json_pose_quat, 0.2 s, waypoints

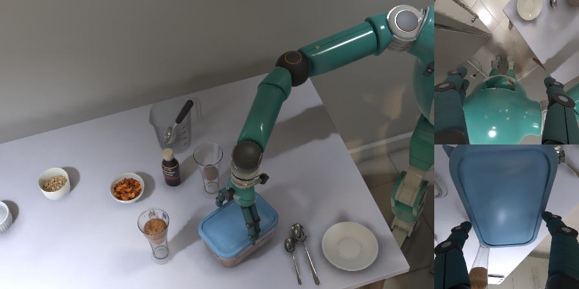R 674 -438 873, 21 -6 -98, 40 92 3, 126, tips 0 -71 146, 12 68 149, -12 80 143. L 307 -33 1230, -1 0 -100, 0 -100 0, 126, tips 0 75 145, 12 -74 147, -12 -74 147. Camera 1497 54 2443, -51 -33 -79, -47 88 -6
{"right": {"position": [0.674, -0.438, 0.873], "rotation": [0.108, 0.204, 0.973, -0.010], "gripper": 0.126, "thumb": [0.000, -0.071, 0.146], "index": [0.012, 0.068, 0.149], "middle": [-0.012, 0.080, 0.143]}, "left": {"position": [0.307, -0.033, 1.230], "rotation": [0.000, -1.000, -0.001, 0.007], "gripper": 0.126, "thumb": [0.000, 0.075, 0.145], "index": [0.012, -0.074, 0.147], "middle": [-0.012, -0.074, 0.147]}}

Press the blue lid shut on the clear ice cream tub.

{"right": {"position": [0.672, -0.436, 0.879], "rotation": [0.116, 0.203, 0.972, -0.014], "thumb": [0.000, -0.087, 0.138], "index": [0.012, 0.095, 0.134], "middle": [-0.012, 0.082, 0.142]}, "left": {"position": [0.308, -0.032, 1.230]}}
